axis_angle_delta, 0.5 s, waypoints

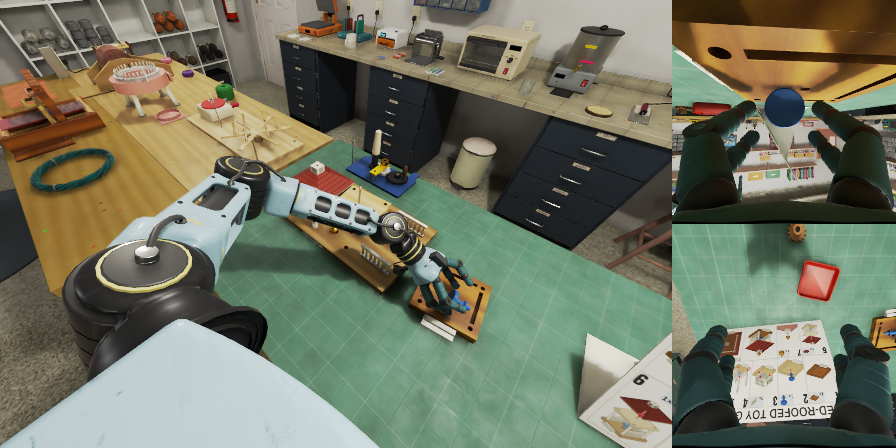R 380 -370 319, 0 0 -100, 0 100 0, 112, tips 19 -66 131, 19 66 131, -19 66 131, -19 -66 131. L 494 43 63, 19 -82 -54, 97 22 1, 56, tips 18 36 131, 19 -36 131, -19 -36 131, -19 36 131. Base. Camera 111 53 597, 49 46 -74, 68 -73 0

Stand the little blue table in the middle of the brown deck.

right position: 0.0 0.0 0.0; thumb: 0.0 0.0 0.0; index: 0.0 0.0 0.0; middle: 0.0 0.0 0.0; ring: 0.0 0.0 0.0
left position: 0.0 0.0 -0.1; gripper: 4.4; thumb: 0.0 -0.7 0.0; index: 0.0 0.7 0.0; middle: 0.0 0.7 0.0; ring: 0.0 -0.7 0.0
base: 0.0 0.0 0.0
